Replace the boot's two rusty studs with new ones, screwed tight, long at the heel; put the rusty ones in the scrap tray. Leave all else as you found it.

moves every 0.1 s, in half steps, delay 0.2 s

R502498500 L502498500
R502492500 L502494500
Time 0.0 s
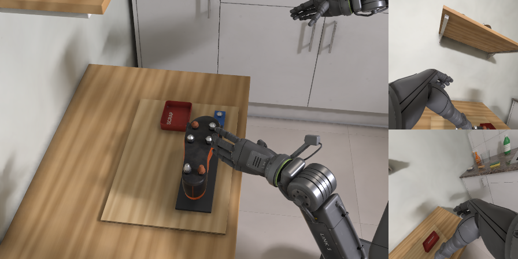C542 R577694585418540459462515591081t513490603i518589604m503590605r489590602l476588586e690689607 L522682442479541589593535506080t513510603i518411604m503411605r489410602l476412586e592734381

R502480500e498482500 L502480500e500480500
R502462500e500462500 L502462500e500462500
R502448500e500448500 L504446499e500448500
R504442499e500446500 L504442499e500446500
R502448500e500446500 L502448500e500450502
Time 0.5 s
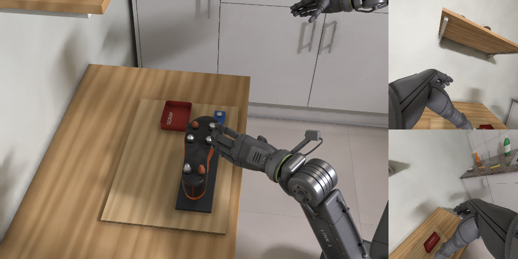C542 R577689585418540459462515591081t513490603i518589604m503590605r489590602l476588586e690684607 L522677442479541589593535506080t513510603i518411604m503411605r489410602l476412586e592728381

R502462500e500458500 L502464500e502462501
hold
hold
hold
hold
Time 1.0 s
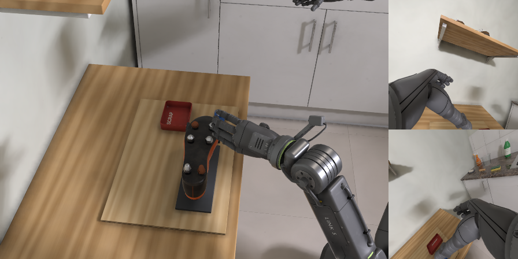C542 R577682585418540459462515591081t513490603i518589604m503590605r489590602l476588586e690676607 L522670442479541589593535506080t513510603i518411604m503411605r489410602l476412586e592721381

B503506505
B507518515
L497500495 B513531527
B517543537
B520552545
B522556549
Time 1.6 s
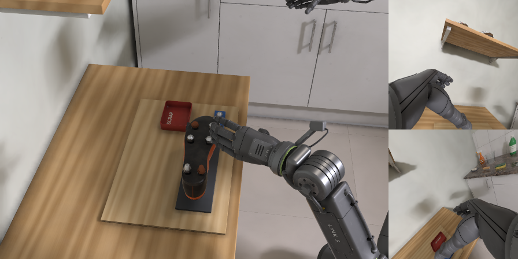C542 R561682571421540453456515588081t513490603i518589604m503590605r489590602l476588586e672677601 L517669425473541587593535513080t513510603i518411604m503411605r489410602l476412586e590721368

B522557549
B521554546
B518547541
B515536533
B510524522
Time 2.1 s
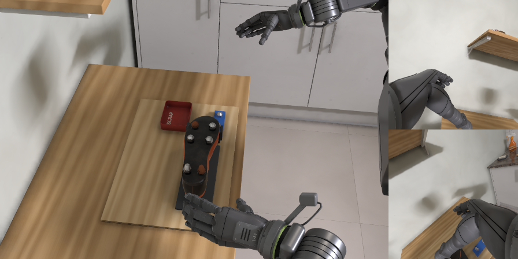C542 R528682532429540442442515580081t513490603i518589604m503590605r489590602l476588586e632676578 L507670381459540582590535527080t513510603i518411604m503411605r489410602l476412586e590721335

B504511510
hold
hold
hold
hold
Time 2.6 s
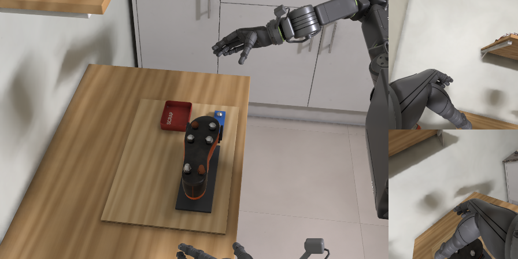C542 R520681519433540438438515577081t513490603i518589604m503590605r489590602l476588586e623676572 L507670367455541580588535532080t513510603i518411604m503411605r489410602l476412586e591721328

hold
hold
hold
hold
hold
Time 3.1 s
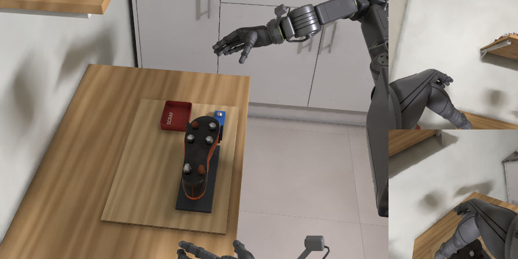C542 R519682519433540438438515577081t513490603i518589604m503590605r489590602l476588586e623676572 L506670367455541580588535532080t513510603i518411604m503411605r489410602l476412586e591721328

hold
hold
hold
hold
Ri499500500m500490501r500495501l500499500
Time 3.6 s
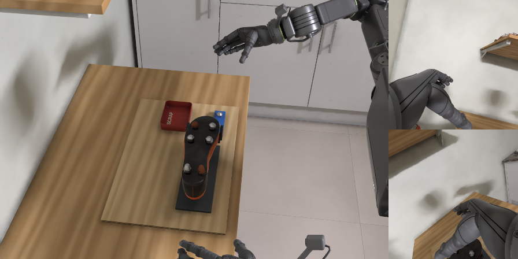C542 R519682519433540438438515577081t513490603i518589604m503590605r489590602l476588586e622676572 L506670367455541580588535532080t513510603i518411604m503411605r489410602l476412586e591721328

Ri497500500m500463490r500472498l501485506
Ri496500500m501450470r501448478l504459500
Ri496500500m502462462r502453460l506447479
Rm502483470r501474458l504462462
Rm501496486r501493477l501485465
Rm500498494r501499490l500500483
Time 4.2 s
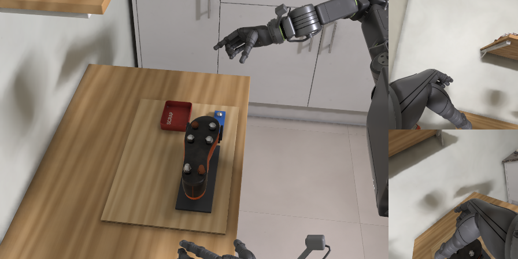C542 R519682519433540438438515577062t513490603i513588604m505539573r491536574l482538578e623676572 L506670367455541580588535532080t513510603i518411604m503411605r489410602l476412586e591721328

Rm500499496r500500496l501501494
Rm500500497 L502504508
L499516522500504498500
Rr500500499l500500499 L494534544500508494500
L489552568500512490500
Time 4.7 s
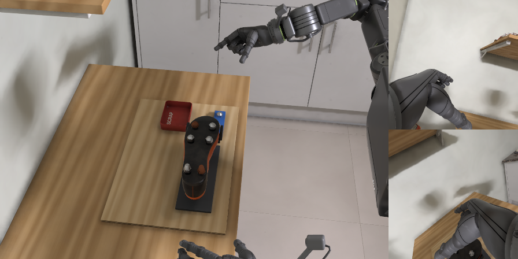C542 R519682519433540438438515577060t513489603i513588604m505537563r492534556l482533551e623676572 L506670368455541580588535532080t513510603i518411604m503411605r489410602l476412586e591722328

L486568588500514488500
L484578601500518488500
L484582607498518488500
L484584609499518486500
L486584610499518486500
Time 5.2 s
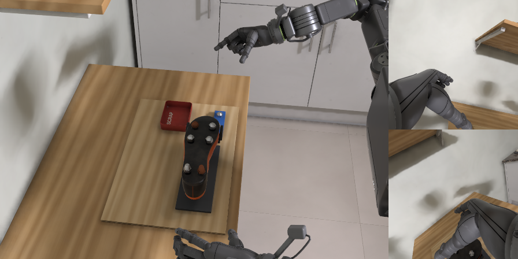C542 R519682519433540438438515577060t513489603i513588604m505537562r492534556l482533550e622676572 L503683384466543584593528523080t513510603i518411604m503411605r489410602l476412586e589724330

L484584609501520486500
L484584607501520486500
L484584607501518486500
L484584609499518486500
L482584609499518486500
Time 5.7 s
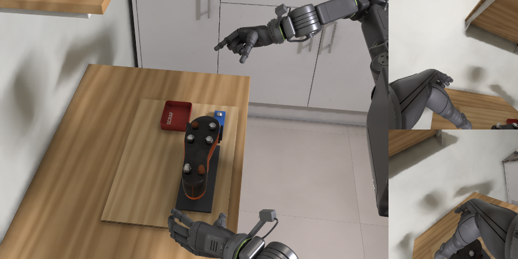C542 R519682519433540438438515577060t513489603i513588604m505537562r492534556l482533550e622676572 L500702408483546587598518509080t513510603i518411604m503411605r489410602l476412586e581729337

L482586609499518486500
L482586609501518486500
L484584605501518486500
L486582592499518486500
L489576570498516488500
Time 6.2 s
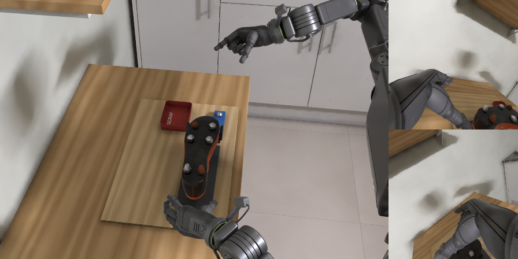C542 R519682519433540438438515577060t513489603i513588604m505537562r492534556l482533550e623676572 L496721432500547588600507496080t513510603i518411604m503411605r489410602l476412586e572737352

L492564542
L497546518500506496500
L500526504
hold
hold
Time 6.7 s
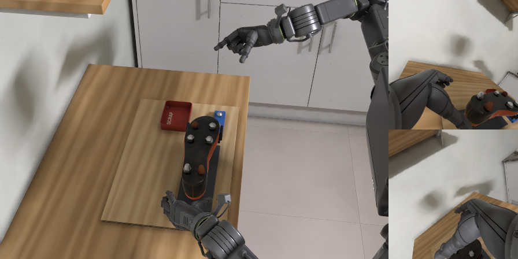C542 R519682519433540438438515577060t513489603i513588604m505537562r492534556l482533550e623676572 L494735444512547588599501486080t513510603i518411604m503411605r489410602l476412586e569740358

hold
L502498498
hold
hold
L504496496
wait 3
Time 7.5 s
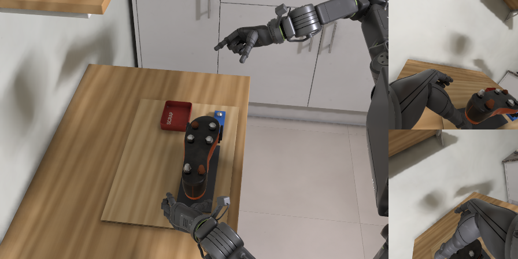C542 R519682519433540438438515577060t513489603i513588604m505537562r492534556l482533550e623676572 L495736444512547587599500486080t513510603i518411604m503411605r489410602l476412586e569740358

hold
R502500492494498500500
R501504474480494497500
R502508446456488490500
R503508414429482483500
R509504386401476472500
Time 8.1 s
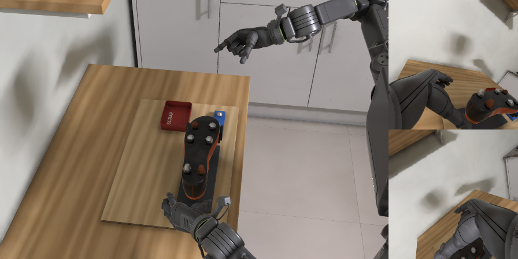C542 R519682515435534432436525573060t513489603i513588604m505537562r492534556l482533550e621677572 L495736444512547587599500486080t513510603i518411604m503411605r489410602l476412586e569740358

R515492365374472459500e448522500 Le500500500
R522476353350470442500e438522500
R526458353331470421500e426518493
R522446363320472399500e414514489
R511440380313474374500e409510484
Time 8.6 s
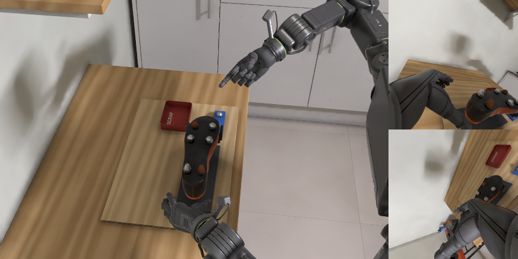C542 R523678487452475416449586504060t513489603i513588604m505537562r492534556l482533550e610681572 L495736444512547587599500486080t513510603i518411604m503411605r489410602l476412586e569740358

R494446402314476354500
R471464421318482337500e395498468
R453496436327488325500e397486466
R438534447339498321500e398476460
R432574461353512324500e406474454 Le498500500
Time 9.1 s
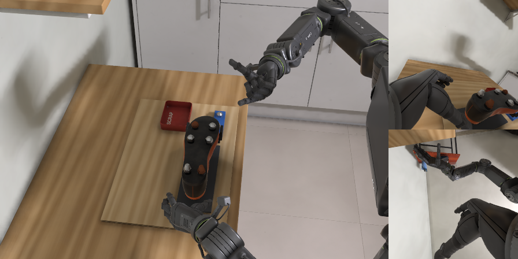C542 R518668468413463467529517406060t513489603i513588604m505537562r492534556l482533550e590682567 L495736444512547587599500486080t513510603i518411604m503411605r489410602l476412586e569740358

R435608475369528331500e414468452 Le498498500
R448632490386544343500e422460451
R468644507406558360500e432458451 Le500502506
R485644523427566381500e442456450
R499632536448570402500e452458454
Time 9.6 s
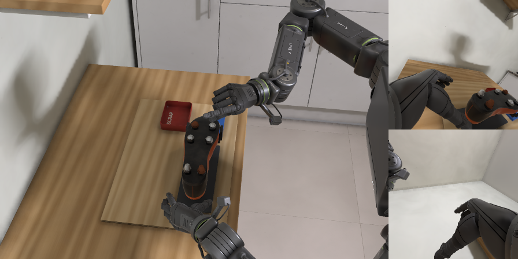C542 R505693463419554479464425444060t513489603i513588604m505537562r492534556l482533550e572675557 L495736444512547588599500486080t513510603i518411604m503411605r489410602l476412586e569739358

R508610544465568425500e461460462
R514586547478562443500e469466467
R516562541488550461500e477474475
R513538529493534476500e485482481
hold
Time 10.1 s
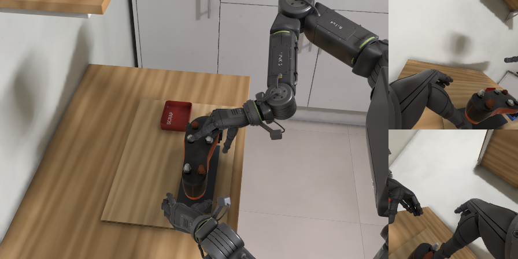C542 R507717472452587488413451494060t513489603i513588604m505537562r492534556l482533550e564668550 L495736443512547588599500486080t513510603i518411604m503411605r489410602l476412586e569740358

R504506506
hold
hold
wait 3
R504498500
hold
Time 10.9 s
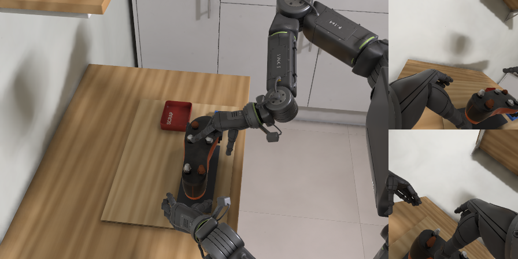C542 R508720474455589491411455501060t513489603i513588604m505537562r492534556l482533550e563667549 L495736444512547588599500486080t513510603i518411604m503411605r489410602l476412586e569740358

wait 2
R502500498500506498500t500502501i500498501 L504508512504500498500t500498501i500502501m500502500r500502500l500501501
R502500498498514496500t500507501i500492501 L505520526508500498500t500496501m500501500r500504500l500503501
R500504496496524494500t500512501i500488501e471482463 L508538548514500499500t500487503i500507502m500504501
R498508496494532492500t500512501i500488500e465438437 L509550562518498497500t500497501i500501501m500501500l500501501
R496510496492538490500i500489500e462400406 L509552570522498497500t500501500i500501500m500502500l500501501
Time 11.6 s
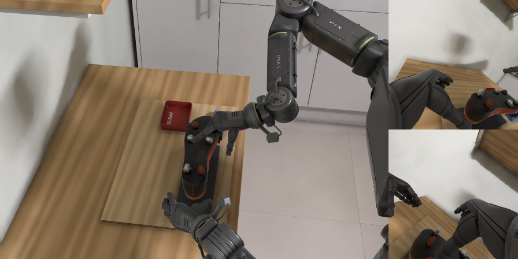C542 R508720474456590492410457506054t513493604i513582606m505537562r492534556l482533550e561666546 L495738446512544589599500486080t513507604i518413605m503412605r490413602l477415587e570742361

R494508500492544488500t500504499i500489500e470390397 L509546568522498497500t500505499
R494506502492546488500t500503498i500488500e478404397 L509538562518498499500l501500500
R494506500492546490500t500508499i500490500e482432405 L510530558512498498500i500497499l500499500
R496506498492546490500t500510500i500494500e485450413 L510522556508500498500
R496508498492544488500t500511500i500497500e489460420 L510518554506500498500
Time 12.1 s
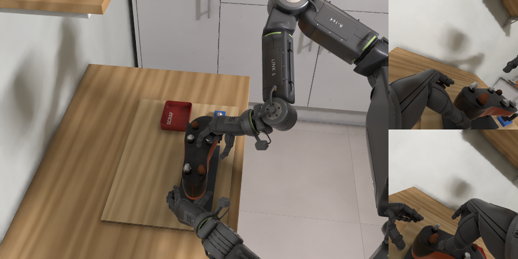C542 R507722474462593499413465535032t513505605i513563606m505537562r492534556l482533550e555647526 L496747461512530594599500487078t513507604i518418606m503414605r489414602l477415587e574748373

R496508498492544488500t500502500i500496499e491470428 L508514548
R496508498492544488500t500510499i501487497m500500498r500500499l500500499e493476434 L506510538504500500500t500497500i500498499m500502500r500503500l500503501
R496510498492544488500t500503500i499500500m499500500r501500500l501500500e495480434 L505506524t500492500i500503499m500508500r500508500l500507503
R494508498492544488500t500504500i500503501m500500501r500500501l501500500e496486440 Lt500488500i500507499m500512500r500512500l500510503
R494508498492544488500i499507501m500500501r500500501e498488442 Lt500489500m500512500r500512500
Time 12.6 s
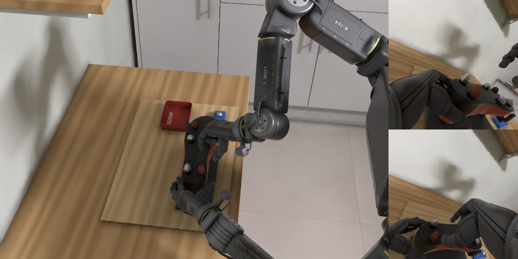C542 R506724474471596504427475564015t513517604i513553604m505537561r492534555l482533550e553640511 L498751471513526596599500487076t513505605i517418606m503415605r490416602l477419589e574749380

R494508498492544488500t500501500e494498454 Lt500496500i500499500m500505500r500505500
R494508500492544488500e492504460 Lt500494500i500501500m500500499l499497499
R496510500492544488500e494506462 Lt500481500i500508501m500503500r500501500
R496510500492544490500e491512468 L502498500t501470497i500515500m500507499r500503500
R496508500490544490500e489518478 Lt502468495i500515500m500509499r500504500
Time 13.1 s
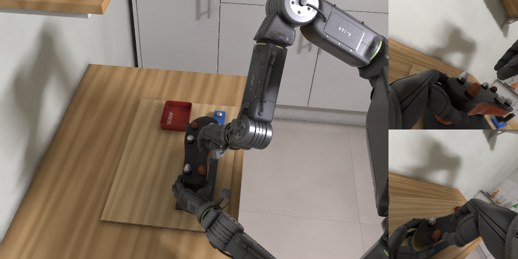C542 R505727473482598506451485586016t513519604i513559605m505537562r492534556l483533550e552639500 L498751472513526596599500487062t513498604i517422606m503423605r489426602l478429593e574749380

R496508500490544490500e487522483 Li500517500m500510499l499498499
R496508502490544488500e489520480 Lm501511499r501505500
R498508502492542488500e491514470
R498506502492542488500e495510464 Lt501470495
R500504500492540490500e497508464
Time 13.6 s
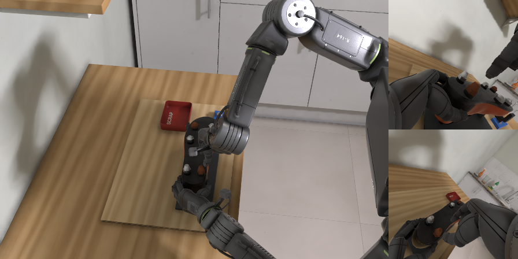C542 R503729473493600504481495598016t513519604i512559605m505537562r492534556l483533550e550642495 L498751472513526596599500487059t513495605i518422606m503423605r489425602l477429593e574749380

R498506500492536492500e497510468
R498514500496524494500
R496526502498514498500
R498534500
R498532502500502500500
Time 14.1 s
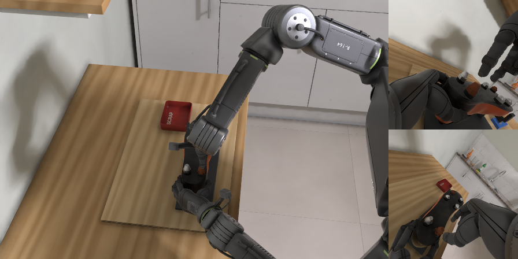C542 R503732473500600500507500600016t513519604i512559605m505537562r492534556l483533550e549645489 L498751472513526596599500487059t513495605i518422606m504423605r490425602l477429593e574749380

R500522502
R502510502
hold
hold
hold
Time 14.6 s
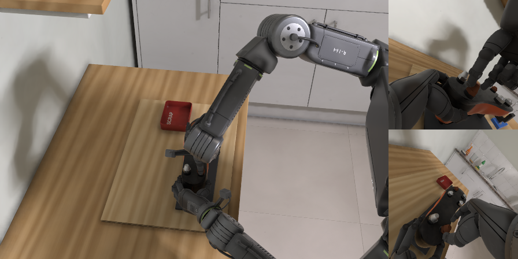C542 R502737473501600500508500600016t513519604i512559605m505537562r492534556l483533550e547648488 L498751472513526596599500487059t513495605i518422606m504423605r490425602l477429593e574749380

hold
hold
L502498502
L502498504
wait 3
R502504500e494512508
R500510498498500502500e492518510
R500516500
R500516502
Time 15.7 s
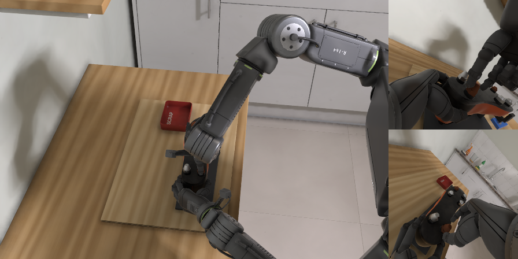C542 R502737473501600500508500600016t513519604i512559605m505537562r492534556l483533550e547650489 L498751472513526596599500487059t513495605i518422606m504423605r490425602l477428592e574749380

R502512502
R502508500
hold
hold
hold
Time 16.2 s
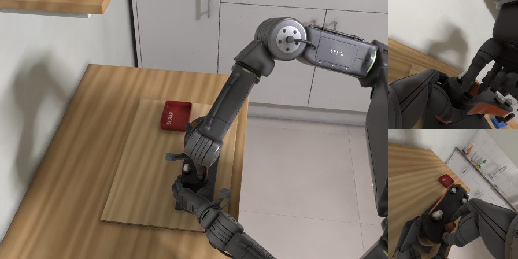C542 R502740473500600500508500600016t513519604i512559605m505537562r492534556l483533550e546652489 L498751472513526596599500487059t513495605i518422606m504423605r490425602l477427592e574749380

Rt500505500i500496500
hold
Ri500496500
Rt499504500i500495500
Rt499504500
Rt500504500i500499500
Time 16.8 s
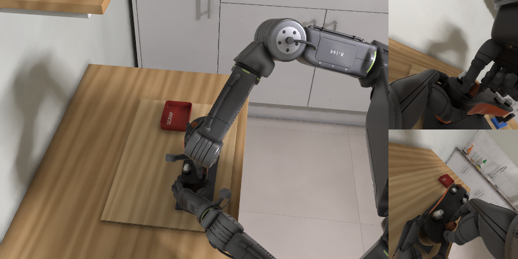C542 R502740473500600500508500600009t513524604i513555605m505537562r492534556l483533550e546652489 L498751472513526596599500487059t513495605i518422606m504423605r490425602l477427592e574749380

Rt501504499i501494499r500500499
Rt502515495i503484494m500500498r500500498l500500498
Rt503525489i505474488m500500497r500500497 Lt503470495i499517500r500505500
Rt503527487i505472486l500500498
R502498502500488500500t503527487m500500497r500500498l500500498e498504512
R504498502500466500500r500500498l500500498e497502530
R504500502500442500500m500500497r500500498e498500550
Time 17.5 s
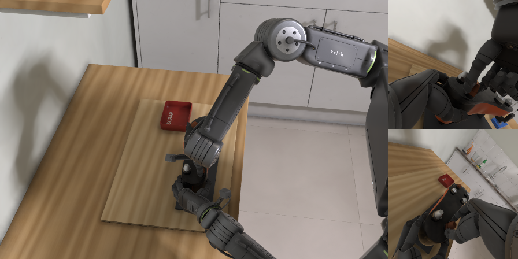C542 R502740473500600500508500600004t513528604i513552605m505537560r492533553l482533548e546652490 L498751472513526596599500487059t513495605i517422606m504424605r489425602l477427592e574749380

R502500502500422500500r500500498l500500498e502494558
R502500502500412500500e505492562
R502498500498408500500t498526488m500500498r500500498l500501498
R502498500498424500500 Lt500470495
R502498498498452500500t494526488m500500498r500501498l500501498
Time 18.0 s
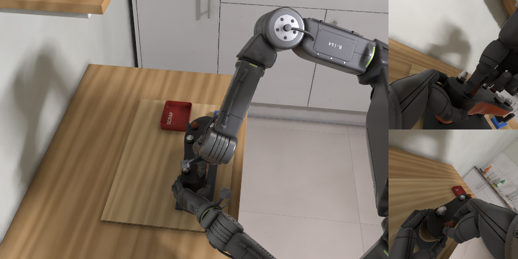C542 R502740473500600500460500592004t520528604i513552605m505537556r492533550l482533545e546650501 L498751472513526596599500486059t514495605i517422606m503423605r489425602l477427592e573749380

hold
Rt494525488i505472486m500501498l500501499
hold
Rt501526488r499501499
R502498502500488502500t504523490i504474488e498508512
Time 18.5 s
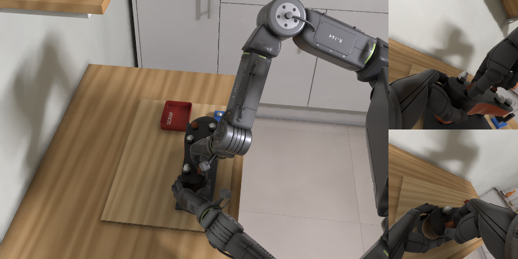C542 R502740472501600499436501577004t511528604i514552605m505538553r492534548l482535543e548648505 L498751472513526596599500487059t513495605i517423606m503424605r489425602l477427592e573749380

R502500502502466502500t505521491i503476489e500514540
R502500502502434502500t505520492i503477490r500501499e505522572
R504500502500402500500t505520493i504479491e516534611
R504498502498378500500t504520493e528556641
R504498502498366500500t504519493i504480492e542562650
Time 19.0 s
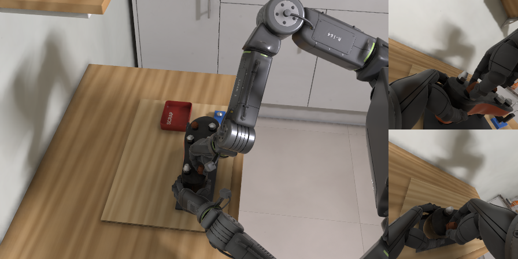C542 R502740472500600500420500559005t511527604i513552605m505538553r491535547l482535543e548651515 L498751472513526596599500487059t513495605i517423606m503424605r489425602l477427592e574749381

R504498502498362502500t503519493e549558630
R504500502498360502500i503481492e548542600
R504498500498372502500t505518493e536516559
R502498500498390502500t507518493
R498498502498410502500e508506512
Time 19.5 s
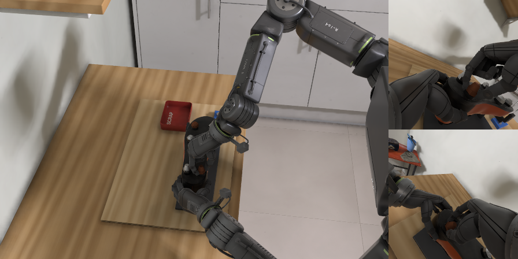C542 R502740473501600500406501465005t509528604i515552605m505538553r492536547l482535543e557661540 L498751472513526596599500487059t512495605i517423606m504424605r489425602l477427592e574749381

R496498500498418502500e505552524
R498498498498410502500e503612534
R502498500498396500500t501518493i503482493
R504498500496396500500
R504498498496408500500t500518494i503483494
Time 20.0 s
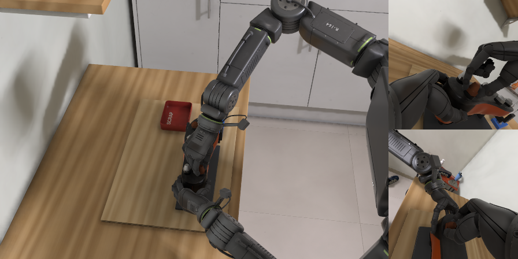C542 R502740473500600501451501413006t515527604i513552605m505538553r492536547l482535543e559673545 L498751472513526596599500487059t513495605i517423606m504424605r489425602l477427592e573749380

R504498496498434502500t500508498i502491498
Rt500499500i500499500
R504498498500486500500t500499500i500501500
Rt500499500i500502500
Rt500499500i500502500
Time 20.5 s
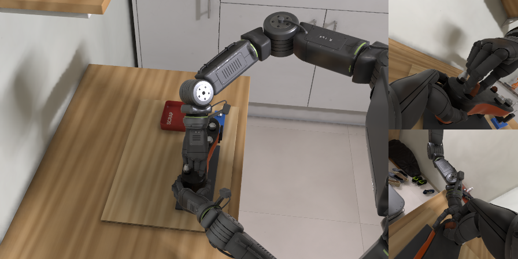C542 R502740473500600499502499400008t515525604i513553605m505538553r492536547l482535543e556682541 L498751472513526596599500487059t513495605i517423606m504424605r489425602l477427592e574749380

Rt500497500i500503500
Rt501496499i500503499
Rt500497500m500500501r500499501l500500501
Rt499498500i500502500m500499505r500498503l500500502
Rt498499500m500498506r500499505l500499503
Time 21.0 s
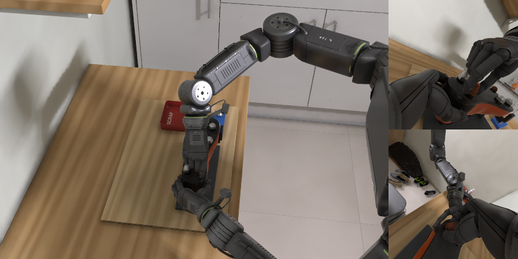C542 R502740473501600499502499400013t515522604i513557605m505538553r492536547l482535543e555682541 L498751472513526596599500487059t513495605i517423606m504424605r489425602l477427592e574749380

Rm500499506r500499504l501498505
Rm500500505l500499503
Rm500500502r500500502l500500502
Rm500500502r500500502l500500501
Rl500500501
